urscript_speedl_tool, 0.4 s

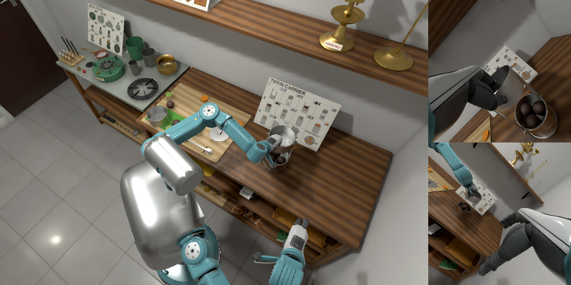R 216 879 208, 15 97 22, 54 -26 80, 96, tips 15 -12 123, 21 106 124, 4 106 125. L 251 1062 681, 20 94 28, -61 35 -71, 0, tips 16 -41 123, 20 -52 125, 3 -53 125. Base. Camera 1296, -4 83 56, 100 5 0

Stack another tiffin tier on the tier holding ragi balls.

speedl(in_tool([0.000, 0.000, 0.000, 0.00, 0.00, 0.00]), a=5) # right
rq_move(0) # right
set_thumb([0.000, 0.000, 0.000]) # right
set_index([0.000, 0.000, 0.000]) # right
set_middle([0.000, 0.000, 0.000]) # right
speedl(in_tool([0.004, 0.026, 0.070, 0.00, -0.03, -0.01]), a=5) # left
rq_move(254) # left
set_thumb([0.000, 0.000, 0.000]) # left
set_index([0.000, 0.000, 0.000]) # left
set_middle([0.000, 0.000, 0.000]) # left
set_base([0.000, 0.000, 0.000])
